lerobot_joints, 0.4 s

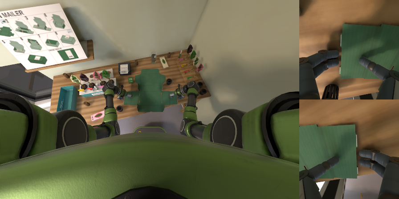R joints 17 4 79 43 -97 72, 460 -250 3, 0 9 -100, 1 -100 -9, 44, tips 0 -32 130, 12 30 131, -12 29 130. L joints 15 2 81 44 -95 75, 454 229 2, 0 -9 -100, 1 -100 9, 44, tips 0 31 130, 12 -30 130, -12 -30 130. Torso joints 710. Base. Head 0 69. Camera 89 0 910, 36 0 -93, 0 -100 0
{"right_j1.pos": 17.4, "right_j2.pos": 3.8, "right_j3.pos": 78.9, "right_j4.pos": 42.8, "right_j5.pos": -97.1, "right_j6.pos": 71.9, "right_grip.pos": 35, "right_thumb_x.pos": 0.0, "right_thumb_y.pos": -31.5, "right_thumb_z.pos": 129.9, "right_index_x.pos": 11.5, "right_index_y.pos": 29.7, "right_index_z.pos": 130.8, "right_middle_x.pos": -11.5, "right_middle_y.pos": 29.3, "right_middle_z.pos": 130.3, "left_j1.pos": 14.8, "left_j2.pos": 1.8, "left_j3.pos": 81.1, "left_j4.pos": 43.7, "left_j5.pos": -94.8, "left_j6.pos": 74.8, "left_grip.pos": 35, "left_thumb_x.pos": 0.0, "left_thumb_y.pos": 30.9, "left_thumb_z.pos": 129.9, "left_index_x.pos": 11.5, "left_index_y.pos": -29.8, "left_index_z.pos": 130.4, "left_middle_x.pos": -11.5, "left_middle_y.pos": -29.9, "left_middle_z.pos": 130.4, "t1.pos": 710.4, "forward.pos": 0.0, "left.pos": 0.0, "turn_left.pos": 0.0, "pan.pos": -0.1, "tilt.pos": 68.7}

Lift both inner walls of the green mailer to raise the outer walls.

{"right_j1.pos": 15.9, "right_j2.pos": 3.4, "right_j3.pos": 79.2, "right_j4.pos": 43.1, "right_j5.pos": -96.1, "right_j6.pos": 73.0, "right_grip.pos": 34, "right_thumb_x.pos": 0.0, "right_thumb_y.pos": -30.5, "right_thumb_z.pos": 128.9, "right_index_x.pos": 11.5, "right_index_y.pos": 29.1, "right_index_z.pos": 130.4, "right_middle_x.pos": -11.5, "right_middle_y.pos": 29.6, "right_middle_z.pos": 130.4, "left_j1.pos": 13.3, "left_j2.pos": 1.4, "left_j3.pos": 81.4, "left_j4.pos": 43.9, "left_j5.pos": -93.7, "left_j6.pos": 76.0, "left_grip.pos": 35, "left_thumb_x.pos": 0.0, "left_thumb_y.pos": 31.2, "left_thumb_z.pos": 129.2, "left_index_x.pos": 11.5, "left_index_y.pos": -30.1, "left_index_z.pos": 130.5, "left_middle_x.pos": -11.5, "left_middle_y.pos": -30.2, "left_middle_z.pos": 130.5, "t1.pos": 710.3, "forward.pos": 0.0, "left.pos": 0.0, "turn_left.pos": 0.0, "pan.pos": -0.1, "tilt.pos": 68.7}
